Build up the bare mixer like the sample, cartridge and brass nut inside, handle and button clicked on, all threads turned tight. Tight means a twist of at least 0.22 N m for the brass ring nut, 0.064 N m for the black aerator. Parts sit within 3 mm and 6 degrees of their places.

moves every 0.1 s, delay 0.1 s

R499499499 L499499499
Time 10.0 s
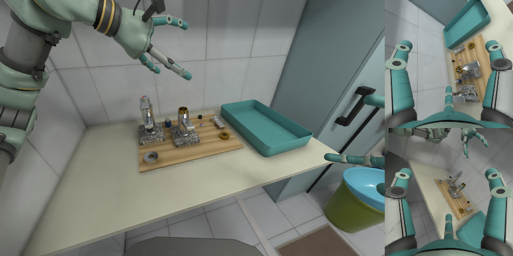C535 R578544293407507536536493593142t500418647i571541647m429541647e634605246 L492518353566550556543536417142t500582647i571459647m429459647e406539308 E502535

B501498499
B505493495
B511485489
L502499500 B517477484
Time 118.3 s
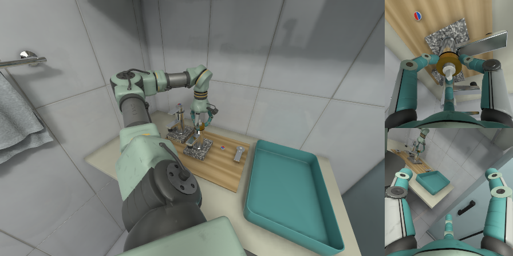C535 R595544177503507600600493497142t500418647i571541647m429541647e570606108 L514602395501600501466501406045t500530645i525485645m472485646e455542357 E572535

Lt500491497i489507496m513510495
L501499499500495500500t500497499i496503499m505503499
L501499499500485500500t500501500i501500500m499500500
L501499499499471500500t500502500i502499500m498499500
L501499499499456500500t500502500i502498500
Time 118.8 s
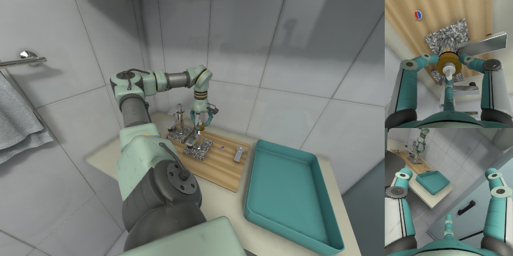C535 R595544177503507600600493497142t500418647i571541647m429541647e570606108 L514602395501600501476501403048t500532646i527485646m472483646e455542357 E572535

L502499499499445500500t500502500m499500500e499508501
L502500500500438500500t500501500
L502500499499436500500
L501500499500436500500
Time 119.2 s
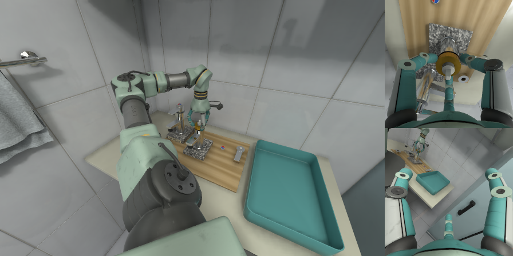C535 R595544177503507600600493497142t500418647i571541647m429541647e570606108 L514602395501600501533500406051t500534646i529483646m470483646e455544358 E572535

L501499499499436500500t500501500i501499500m499499500e498507500
L502499499500436500500
L502499499500435499500m499499500
L502499499500436500500t500501501i501500500
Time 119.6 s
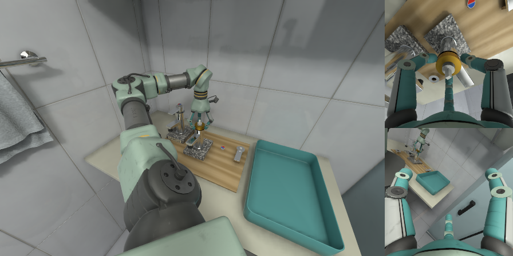C535 R595544177503507600600493497142t500418647i571541647m429541647e570606108 L514602395501600500591499458053t500534646i529482646m470483646e455546358 E572535

L502499499499436500500t500501501e498507500
L502500499499436500500t500501501i501500501
L502500499499435499500t500501500
L501500499500435500500
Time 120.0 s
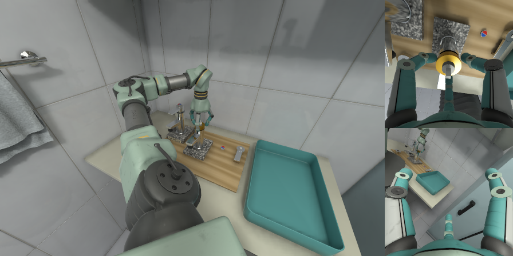C535 R595544177503507600600493497142t500418647i571541647m429541647e570606108 L514602395501600500593499536055t500535647i530482646m469483646e455548359 E572535

L501499499500439500500i501500500e498508500
L501499499500458500500
hold
hold
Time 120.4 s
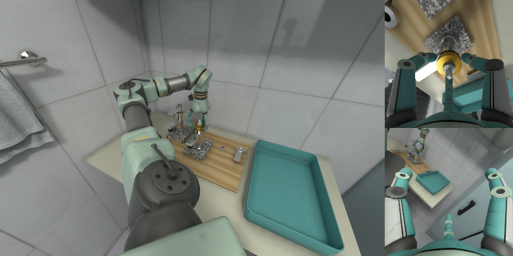C535 R595544177503507600600493497142t500418647i571541647m429541647e570606108 L514602395501600501542499591056t500536646i531482647m469482646e455551359 E572535

hold
L502499499500501500500t500496500i496502500m503502500
L502499499500504500500t500490500i491505500m504502500
L502499499500515500500i495503500m504502500
L502500499500527501500t500501500i499500500m504502500
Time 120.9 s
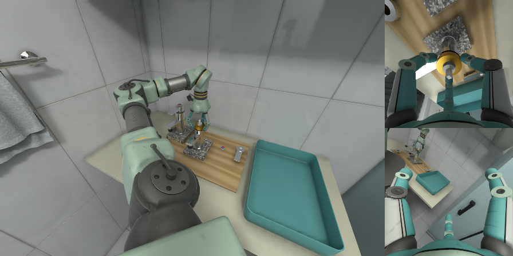C535 R595544177503507600600493497142t500418647i571541647m429541647e570606108 L514602395501600501542499591050t500532647i529484647m471484646e455551359 E572535

L502500499500541501500m504502500
L502500499501550501500t500484494i481512492m516509493
L501500499501555500500t500469487i465522479m532518481
L501500500501556500500t500461479i455527465m542523467
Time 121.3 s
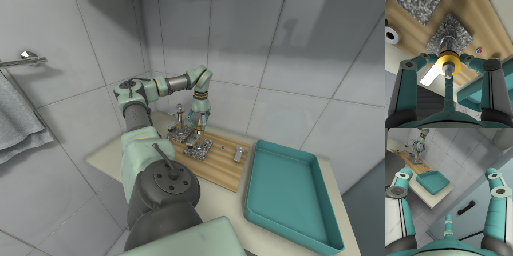C535 R595544177503507600600493497142t500418647i571541647m429541647e570606108 L514602395501600501577499564046t500531646i527483647m474486646e455549359 E572535

L501500499500557500500e499496499
L501500499500555501500
L501500499500545501500i457527467
L501500499501533501500t500464480m543521469
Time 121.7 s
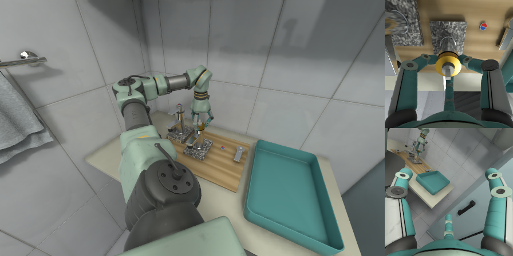C535 R595544177503507600600493497142t500418647i571541647m429541647e570606108 L514602395501600500600499491043t500529646i525483646m474487646e455546358 E572535

L501500499501525500500
L501500499500523500500
L501500499500522500500
L502500500500522500500e498501499
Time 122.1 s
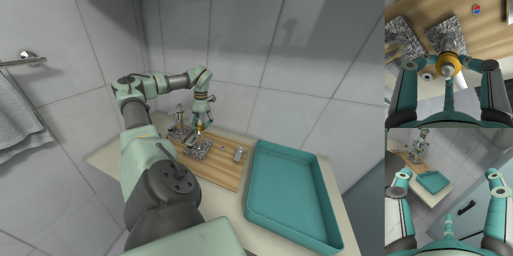C535 R595544177503507600600493497142t500418647i571541647m429541647e570606108 L514602395501600501593499462043t500528646i526483646m474486646e455545358 E572535

L502500500501522500500
L502500500500522500500
L502500499500522501500
L502500499500522501500
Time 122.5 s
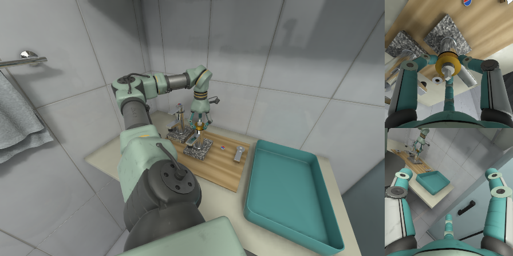C535 R595544177503507600600493497142t500418647i571541647m429541647e571606108 L514602395501600501579499438043t500528646i526483646m474486646e455545358 E572535

L502500499501523500500
L502500500501523500500
L502500500501522500500
L502500500500522500500i458528466m544520468
